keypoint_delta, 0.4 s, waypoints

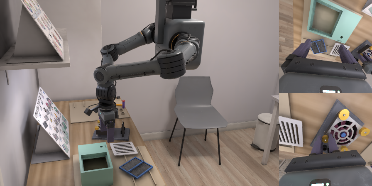R -152 761 1382, 0 100 0, -66 0 75, 23. L -133 615 1054, 0 100 0, -41 0 91, 94. Base. Camera 1653, 1 36 93, 100 -2 0

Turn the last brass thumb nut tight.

R500498500468500501532500502 L500500500 B500500500
